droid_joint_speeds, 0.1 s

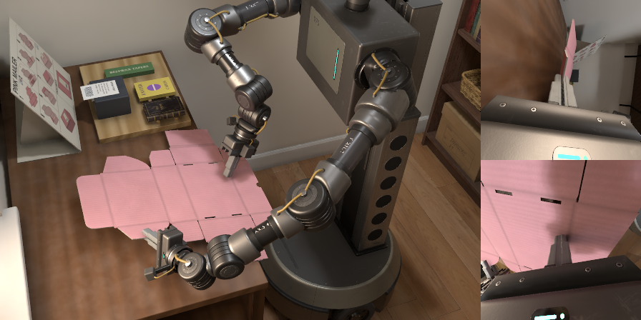R joints 90 -10 -117 110 -68 -37 99, 436 53 792, 44 18 -88, -83 -30 -48, 0. L joints 65 34 -90 41 -3 58 -43, 729 258 849, 39 -90 -21, -19 -30 93, 2. Torso joints 684. Base. Camera 871 1309 2096, -26 -68 -69, -94 34 2

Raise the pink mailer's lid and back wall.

[0.01, 0.02, 0.00, 0.03, -0.01, 0.00, 0.01, 1.00, 0.00, 0.11, -0.01, 0.21, 0.05, -0.12, -0.08, 1.00, 0.000, 0.000, 0.000, 0.00]
